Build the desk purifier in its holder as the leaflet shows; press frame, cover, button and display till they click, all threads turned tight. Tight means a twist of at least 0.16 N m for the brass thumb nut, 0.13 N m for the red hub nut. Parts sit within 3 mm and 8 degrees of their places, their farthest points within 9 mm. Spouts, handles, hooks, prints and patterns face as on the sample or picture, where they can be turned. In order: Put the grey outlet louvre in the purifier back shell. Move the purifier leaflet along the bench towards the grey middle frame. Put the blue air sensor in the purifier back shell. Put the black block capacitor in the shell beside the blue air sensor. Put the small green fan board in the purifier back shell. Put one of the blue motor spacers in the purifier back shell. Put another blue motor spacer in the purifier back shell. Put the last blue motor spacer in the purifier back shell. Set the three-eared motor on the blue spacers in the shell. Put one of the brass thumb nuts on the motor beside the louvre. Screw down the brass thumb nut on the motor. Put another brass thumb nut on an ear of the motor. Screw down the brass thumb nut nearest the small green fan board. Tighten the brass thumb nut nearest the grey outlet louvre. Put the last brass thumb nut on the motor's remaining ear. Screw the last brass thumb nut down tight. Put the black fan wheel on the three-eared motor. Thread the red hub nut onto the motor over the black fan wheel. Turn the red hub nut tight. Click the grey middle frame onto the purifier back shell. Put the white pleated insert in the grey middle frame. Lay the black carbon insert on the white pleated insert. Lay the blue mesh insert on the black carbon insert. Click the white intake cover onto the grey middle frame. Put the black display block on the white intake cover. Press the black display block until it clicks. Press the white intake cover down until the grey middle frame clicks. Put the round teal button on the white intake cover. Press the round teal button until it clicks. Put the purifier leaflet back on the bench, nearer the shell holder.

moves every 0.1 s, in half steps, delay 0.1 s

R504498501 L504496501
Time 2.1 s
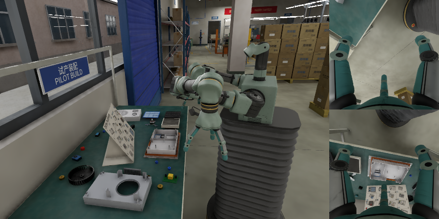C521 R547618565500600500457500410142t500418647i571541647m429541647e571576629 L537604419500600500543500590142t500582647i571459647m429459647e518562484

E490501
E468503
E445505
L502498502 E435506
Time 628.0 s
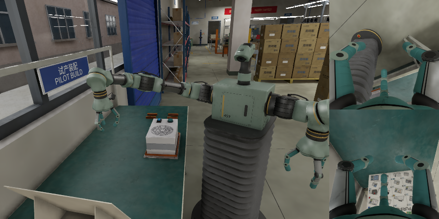C521 R425606473503600507564503423057t500463647i532519646m468518647e472564522 L623625399500600500482500402093t500555646i547473646m453473646e691583401

B551511519
B553512520
B555512521
B556512521
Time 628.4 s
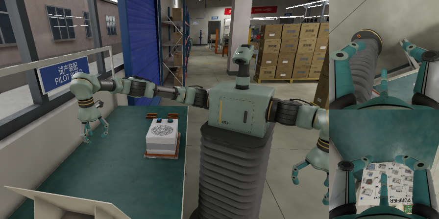C521 R419606445502600507568503426057t500463647i532519646m468518647e463564497 L620624382500600500487500401093t500555646i547473646m453473646e689583387

B556512521
B553512520
B550511519
B546510518
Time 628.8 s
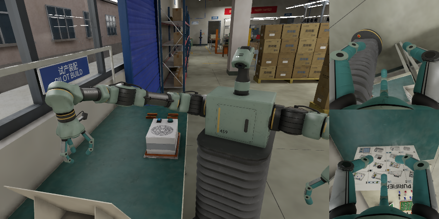C521 R414606413502600507572503431057t500463647i532519646m468518647e454564468 L618625362500600500493500400093t500555646i547473646m453473646e687583372

B541509516
B535508513
B528506510
B520504508
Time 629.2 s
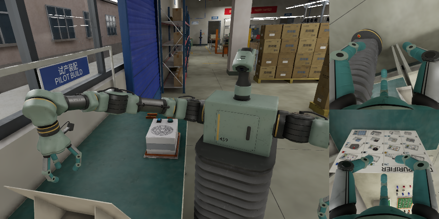C521 R412606392502600507575503433057t500463647i532519646m468518647e449564446 L618625349500600500497500400093t500555646i547473646m453473646e686583360

B512503505
hold
hold
hold
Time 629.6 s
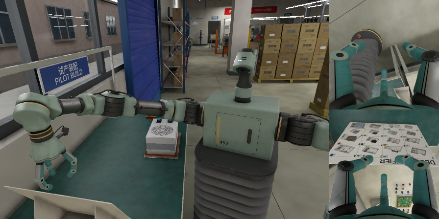C521 R411605384502600507576504435057t500463647i532519646m468518647e447564438 L618625344500600500499500400093t500555646i547473646m453473646e686583356

hold
hold
hold
hold
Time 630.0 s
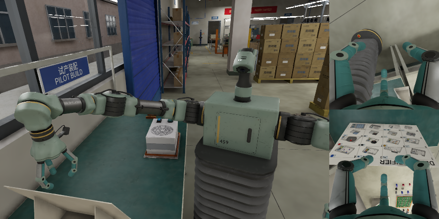C521 R411606384502600507576503435057t500463647i532519646m468518647e448564438 L618625344500600500499500400093t500555646i547473646m453473646e686583356

hold
hold
R500506516
R498514526
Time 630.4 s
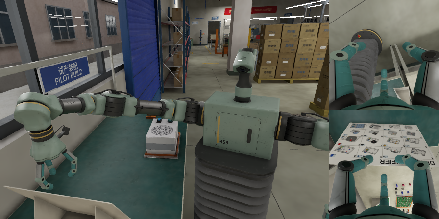C521 R411605384502600507576503435057t500463647i532519646m468518647e448564438 L618625344500600500499500400093t500555646i547473646m453473646e686583356

R497522529
R497522524
hold
L501498502
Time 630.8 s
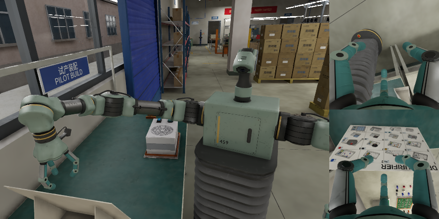C521 R411609388502600507575503434057t500463647i532519646m468518647e445566443 L618625344500600500499500400093t500555646i547473646m453473646e686583356

hold
hold
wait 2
R499502489500502500500
R497504474500504500500
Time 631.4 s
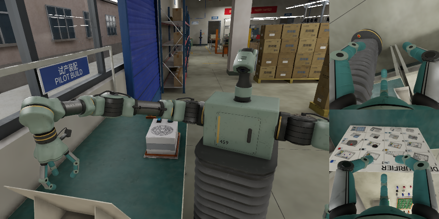C521 R411610388502600507576503435057t500463647i532519646m468518647e445567444 L618625344500600500499500400093t500555646i547473646m453473646e686583356

R495508462
R496508459500504500500
R498504471
R500502487
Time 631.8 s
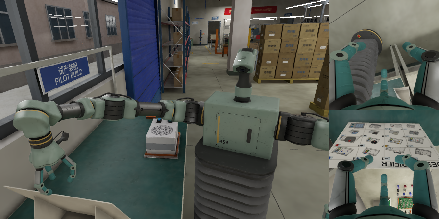C521 R410611384502600507574503433057t500463647i532519646m468518647e448567436 L618625344500600500499500400093t500555646i547473646m453473646e686583356

R502498499499502503500
R502498504
hold
hold
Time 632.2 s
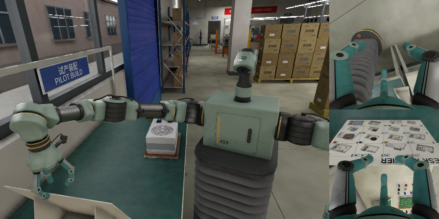C521 R409611381501600507573504432057t500463647i532519646m468518647e449568433 L618625344500600500499500400093t500555646i547473646m453473646e686583356

hold
R502510504t500502499i499499500m503499499
R502524504t500508498i492495498m510495497
R501538506t500502499i498499500m503499499
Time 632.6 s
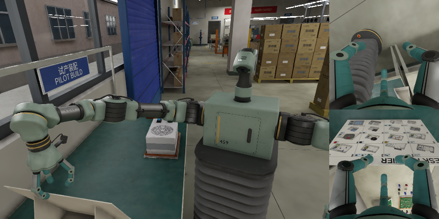C521 R409611381501600507573504432056t500464647i532518646m469518647e449568433 L618625344500600500499500400093t500555646i547473646m453473646e686583356

R502544508t500507499i492495498m509495498
R502544508t500499501i501501501m497501501
R503538505
R503526505t500497501
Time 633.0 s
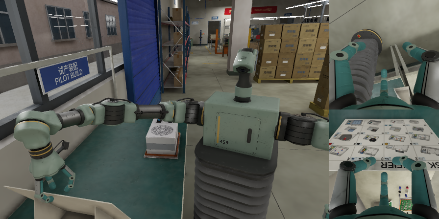C521 R409618381501600507573504432042t500470646i526515645m476514645e447572436 L618625344500600500499500400093t500555646i547473646m453473646e686583356

hold
hold
Rt500504500i497498500m503499500
Rt500505500i496498500m504498500
